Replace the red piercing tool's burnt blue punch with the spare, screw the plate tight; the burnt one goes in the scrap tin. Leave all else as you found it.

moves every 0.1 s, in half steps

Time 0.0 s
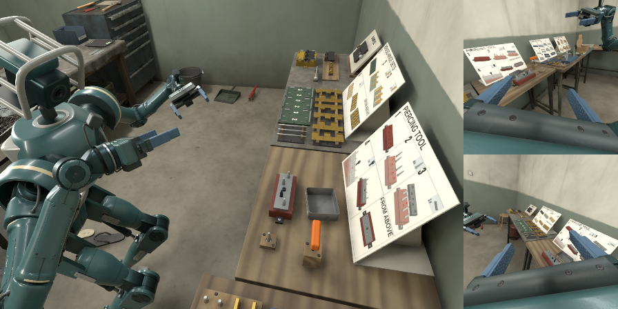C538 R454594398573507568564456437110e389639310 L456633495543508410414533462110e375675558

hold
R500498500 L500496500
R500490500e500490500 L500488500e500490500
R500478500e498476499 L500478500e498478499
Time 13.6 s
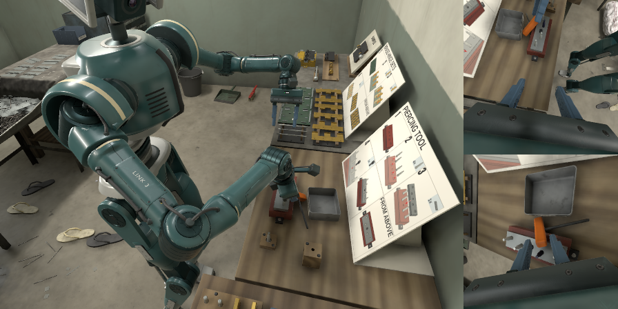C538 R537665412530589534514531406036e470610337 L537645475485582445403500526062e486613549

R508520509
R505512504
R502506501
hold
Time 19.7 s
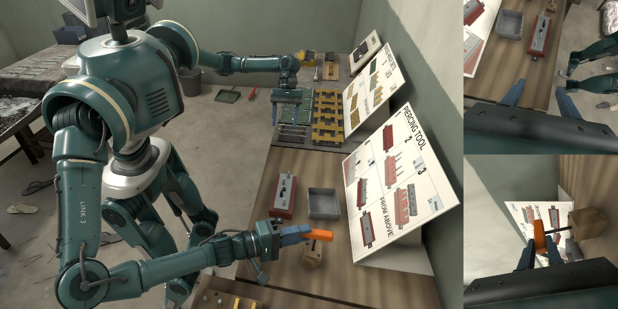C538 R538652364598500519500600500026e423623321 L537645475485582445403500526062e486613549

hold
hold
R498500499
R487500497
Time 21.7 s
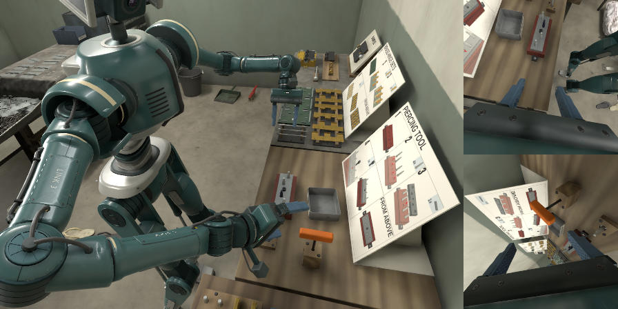C538 R527639365576544548449586502104e427580306 L537645475485582445403500526062e486613549

R501492498496496512500
R501492498496498512500
R503494500496498515500
R507498501496498518500
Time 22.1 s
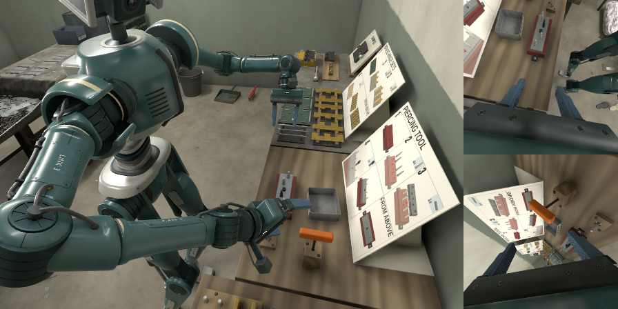C538 R527637365570552548441581498104e433569307 L537645475485582445403500526062e486613549

R508500499494500518500
R507498501494500518500e536452518
R509498502494500518500e526480513
R510502497491500521500e521488509
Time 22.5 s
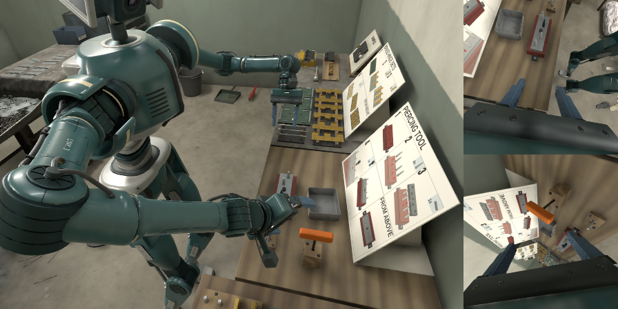C538 R529637366563562547432573495104e440560310 L537645475485582445403500526062e486613549

R514502495489504527500e532486515
R524506496485510539500e552470528
R531506496479518552500e578470543
R534506496476524557500e586482549
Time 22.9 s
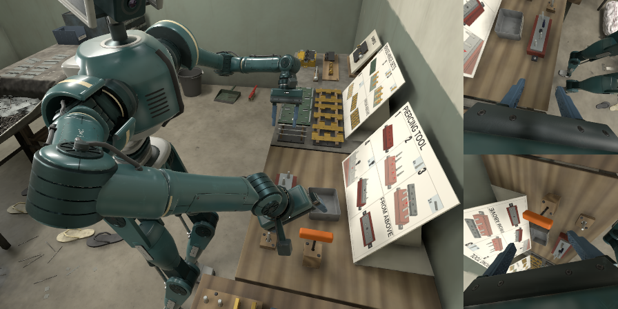C538 R533638365548580537416554493104e451555316 L537645475485582445403500526062e486613549

R529506495475530554500e585494554
R525504494476534550500e581508556
R522504494474538546500e579512562
R519512495478534538500e570518560
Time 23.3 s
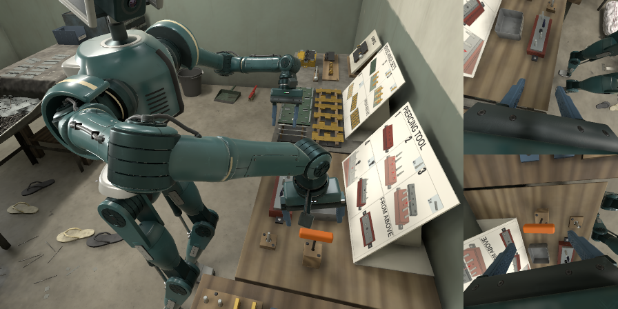C538 R540639364513599510401512512104e469556328 L537645475485582445403500526062e486613549

R514520498482526529500e554530548
R507526498490514515500
R502526497496506505500
R500516497
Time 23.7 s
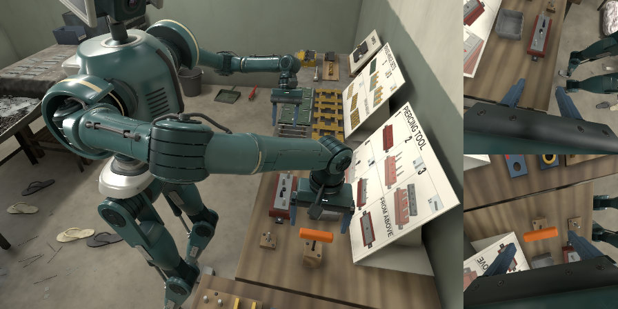C538 R542644363500600501403500524104e477561335 L537645475485582445403500526062e486613549

hold
hold
R500502500
R500516500
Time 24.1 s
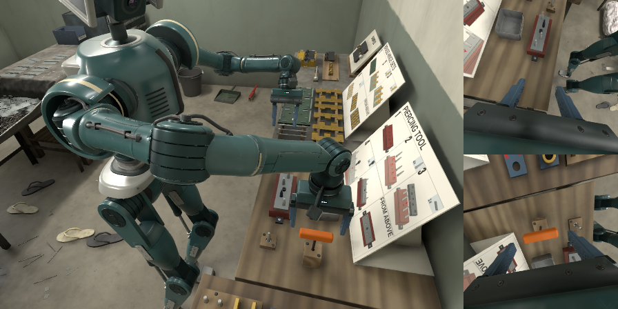C538 R542645363500600500403500525104e477561335 L537645475485582445403500526062e486613549

R502530501502500501490
R502542501
R502550501501500498500
R500540500
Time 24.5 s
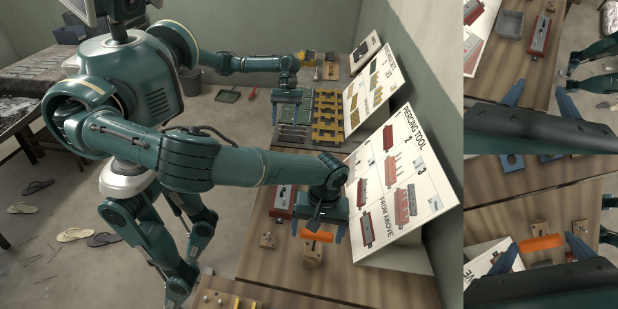C538 R542653363500600501403499524094e479566336 L537645475485582445403500526062e486613549

R500522500
R500510500
hold
hold
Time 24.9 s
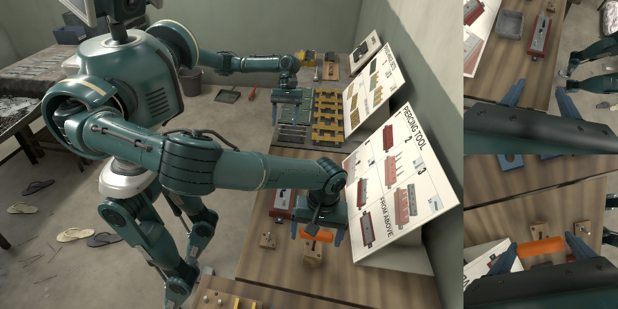C538 R542657363500600501403500525094e479568336 L537645475485582445403500526062e486613549

R502498501500500500471
hold
R500500500
hold
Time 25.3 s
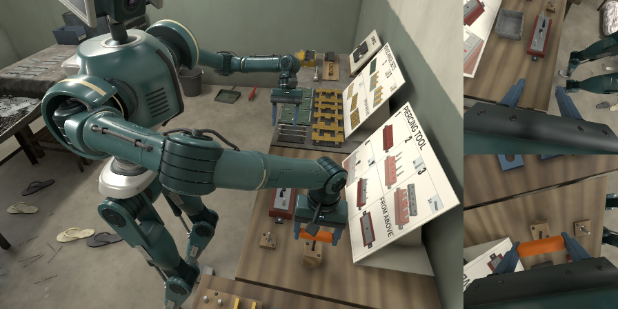C538 R542656364500600501403500524080e479568336 L537645475485582445403500526062e486613549

hold
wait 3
R500480500
R500456500
R500432500500496500500
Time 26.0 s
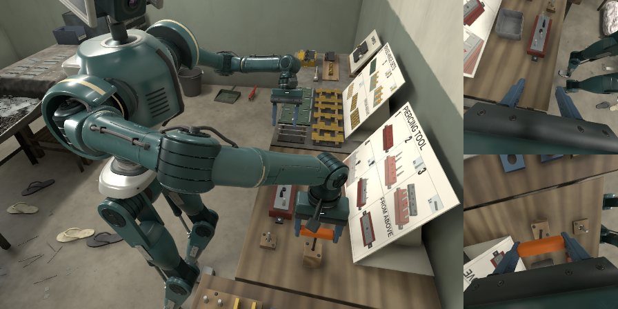C538 R542652363500600501403500525079e479565336 L537645475485582445403500526062e486613549

R498420506500490500500
R492434539500484500500
R486458576499480502500
R483478599499476502500
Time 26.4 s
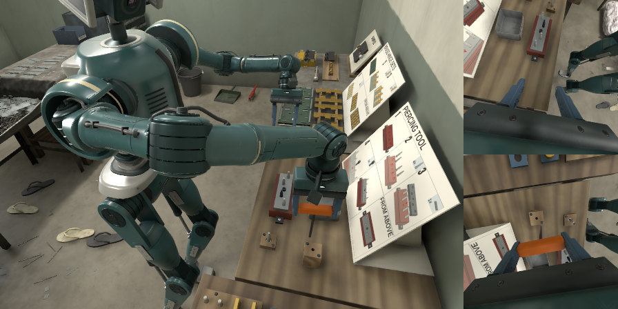C538 R541639369500600501401500516079e478558337 L537645475485582445403500526062e486613549

R483488609500476500500
R481494612500476500500e528484552
R481494612500476500500
R481494612500476500500
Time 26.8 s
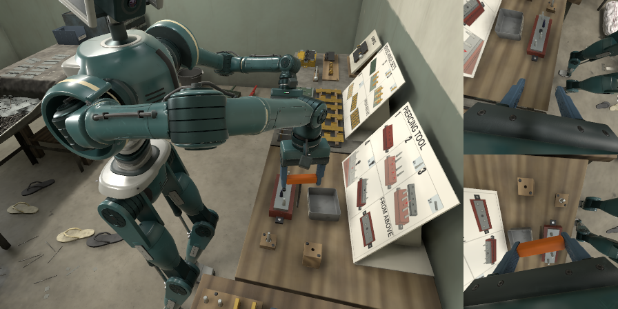C538 R537636393500600500400500497079e484555348 L537645475485582445403500526062e486613549

R480496609500476500500
R483502596500478500500
R487506581500482500500
R490514551500488500500
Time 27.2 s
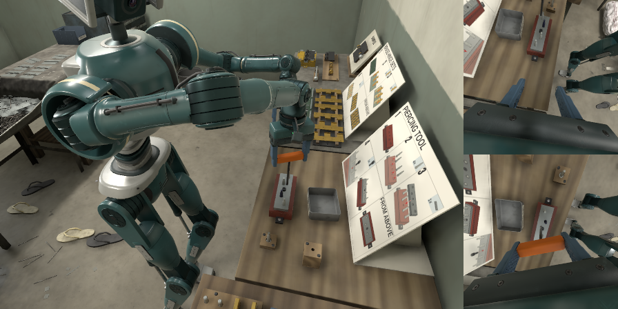C538 R532636418500600500402500478079e489555362 L537645475485582445403500526062e486613549

R496518522
R499512504
hold
hold
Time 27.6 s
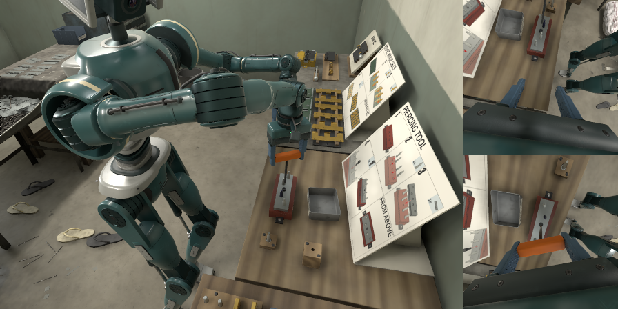C538 R532639421500600500403500476079e490556364 L537645475485582445403500526062e486613549

hold
R500500500e503522490
R499500502500498500500e504548478
Re504564475
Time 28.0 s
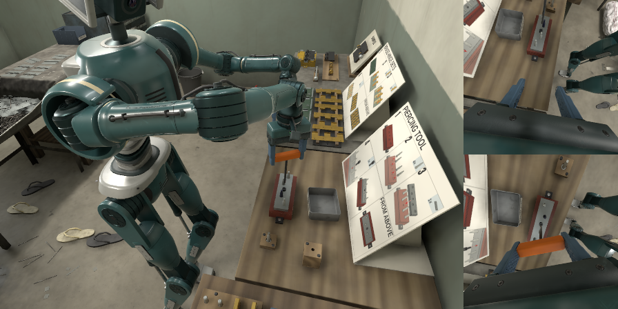C538 R532639421500600500403500476079e491561361 L537645475485582445403500526062e486613549

Re503568480
R502500501e501564486
Re499566492 Le499498502
Re498568496
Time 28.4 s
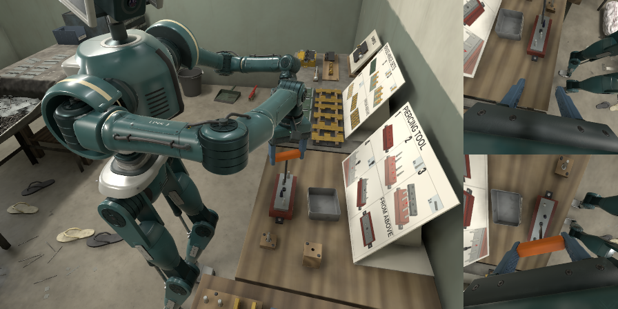C538 R532639421500600500403500476079e491576358 L537645475485582445403500526062e486613549

Re494570498
Re493568505
hold
hold
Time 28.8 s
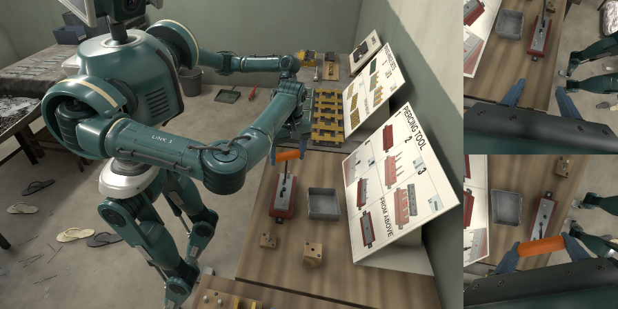C538 R532639420500600500403500476079e490589358 L537645475485582445403500526062e486613549

hold
hold
R498506503
R498516503498498499500
R498524503
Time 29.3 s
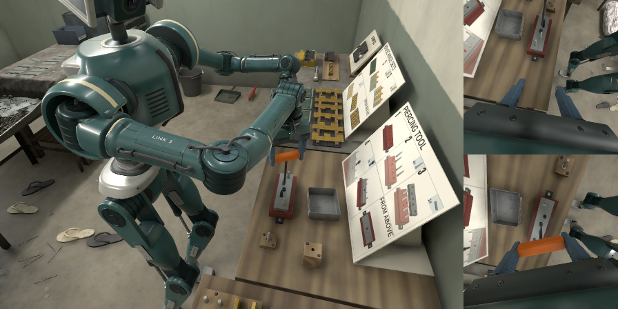C538 R531640421500600500403500476079e490589358 L537645475485582445403500526062e486613549

R499526504500498497500
R499524502
R500520500
R501514498
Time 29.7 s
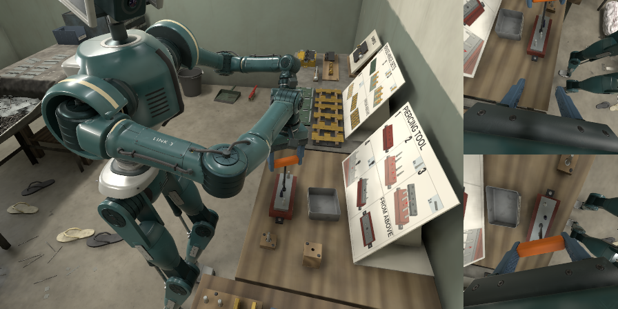C538 R531645421501600499403501475079e489592359 L537645475485582445403500526062e486613549

R500508500
R500504500
hold
hold
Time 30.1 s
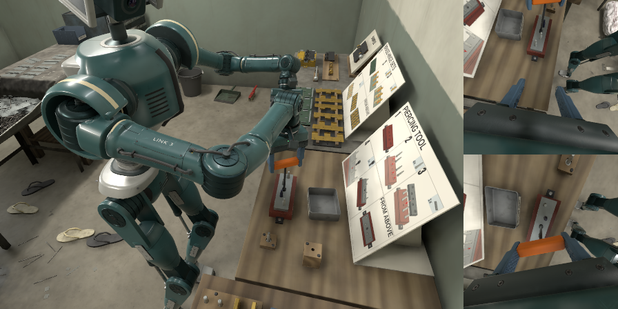C538 R531647421501600499403501475079e489592359 L537645475485582445403500526062e486613549

R500502500502474501500
R500502500502446501500
R499502502500420500500
R499500502500398500500
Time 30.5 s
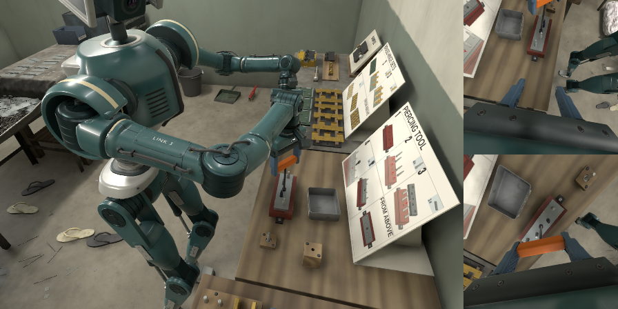C538 R531647421501600500425501434079e489591358 L537645475485582445403500526062e486613549

R499500502500388500500
R500500500502388501500
R500500500500390503500
R500500500500390500500
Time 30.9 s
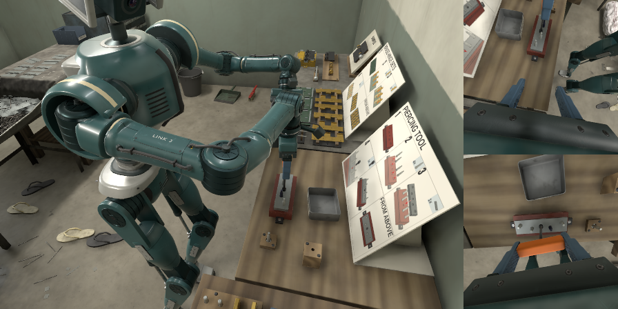C538 R531647421500600501500501400079e490589358 L537645475485582445403500526062e486613549

R499500502500388500500
R500500500502388501500
R500500500500390503500
R500502500502390501500
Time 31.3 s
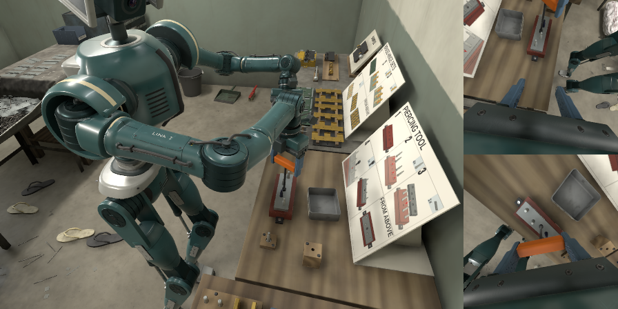C538 R531646421499600501575501434079e490587358 L537645475485582445403500526062e486613549

R500502500502388501500
R500502500502390501500
R500502500499390502500
R500502500499388502500
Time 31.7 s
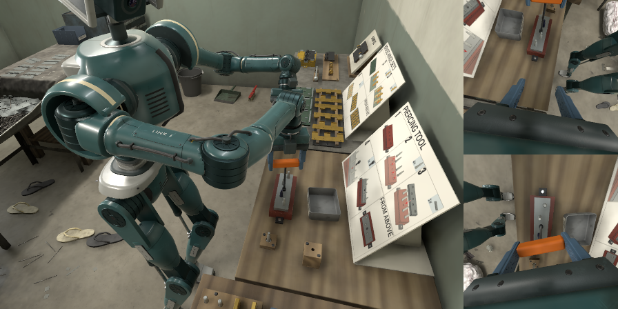C538 R531646421499600500599501513079e490585358 L537645475485582445403500526062e486613549

R500500500500388503500
R500500500500390503500
R502500501499388502500
R502500501499388502500
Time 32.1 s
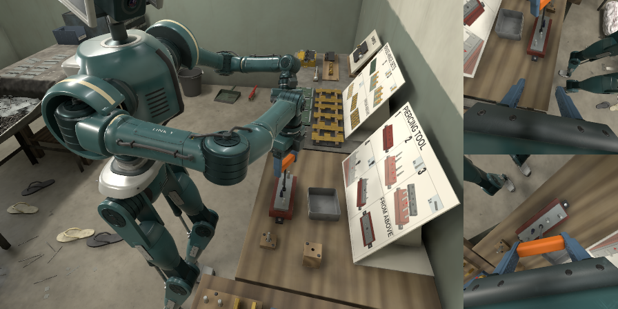C538 R532646421499600499556502583079e491584359 L537645475485582445403500526062e486613549

R500500500502390501500
R500500500502390501500
R500502500499390502500
R500502503499394502500
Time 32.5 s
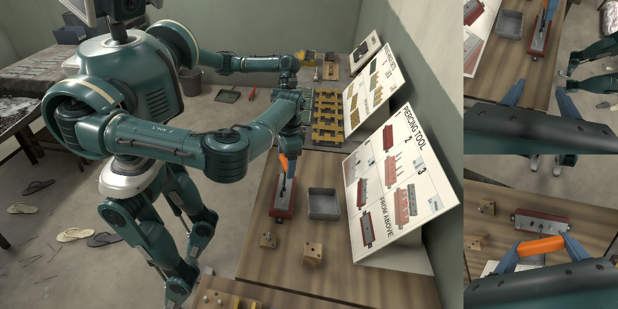C538 R532646421500600499485501599079e491583359 L537645475485582445403500526062e486613549

R500502500500410500500
R500500500500434500500
R500492500
R500484500500502500500
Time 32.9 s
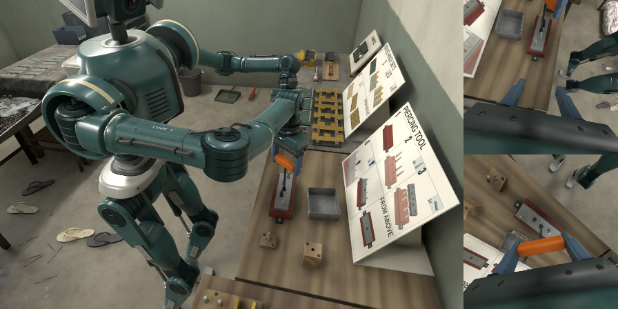C538 R532645421500600498441502581079e491582359 L537645475485582445403500526062e486613549

R500484500500532500500
R500494500500558500500
R500500500500584500500
R500500500500604500500
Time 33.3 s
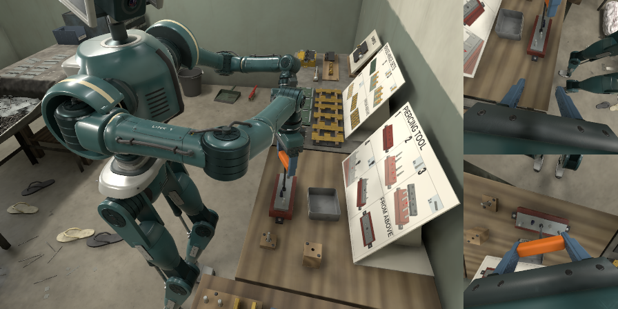C538 R532644421499600498489502599079e491581359 L537645475485582445403500526062e486613549

R500500500501612498500
R501500498501614498500
R500500497501614498500
R498500499500614500500
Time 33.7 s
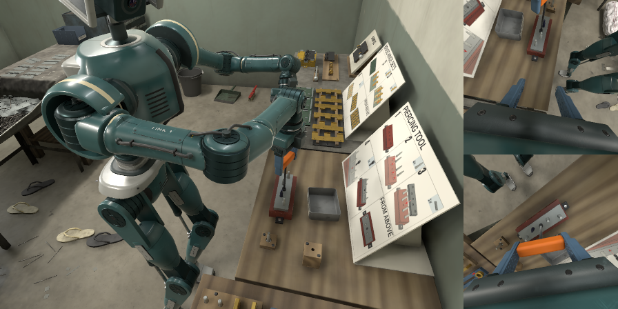C538 R532644421499600499568501573079e491582358 L537645475485582445403500526062e486613549

R497500500500614500500
R499500502500614500500
R500500500500614497500
R500500500500614497500
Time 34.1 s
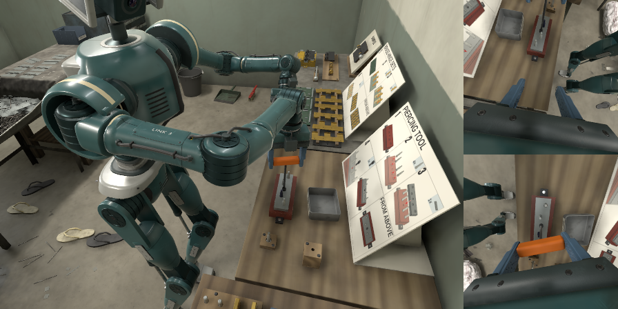C538 R531644421499600500600501494079e491583358 L537645475485582445403500526062e486613549

R500498500500614500500
R500498500500614500500
R499500502501614498500
R499500502501614498500
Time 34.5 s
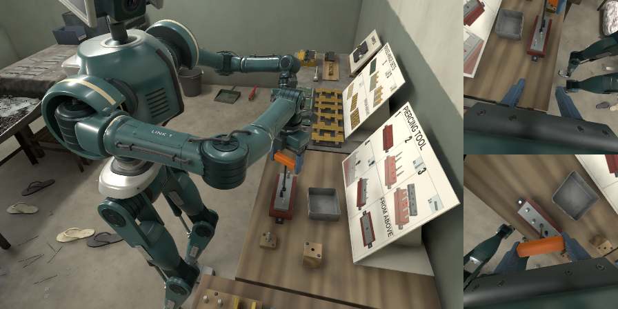C538 R531644421500600501560501420079e490585357 L537645475485582445403500526062e486613549

R499500502500614500500
R500500500498616499500
R500500500498614499500
R499500502500614500500
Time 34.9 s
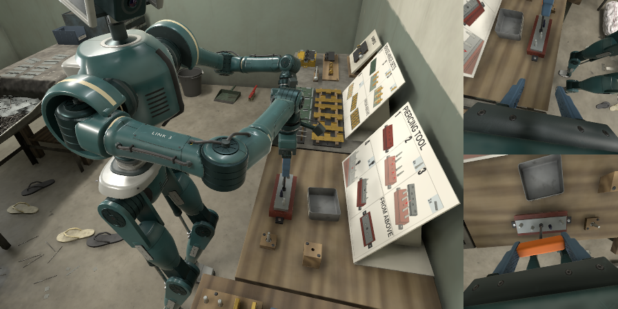C538 R531644421501600501477501403079e490586357 L537645475485582445403500526062e486613549

R502500501500614500500e499516504
R502500501501614498500
R500500500500614497500
R500498500498612499500
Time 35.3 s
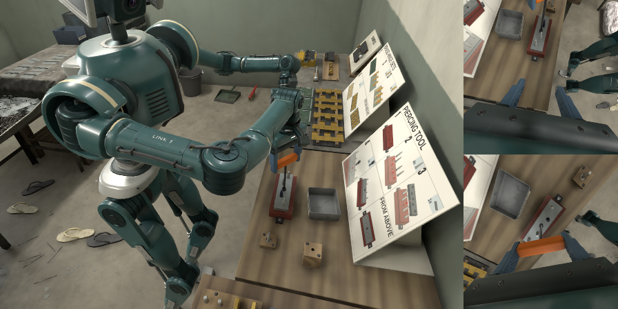C538 R531644421501600499411501455079e490589358 L537645475485582445403500526062e486613549

R500500503500592500500
R502502501500568500500
R500506500500538500500
R500510500
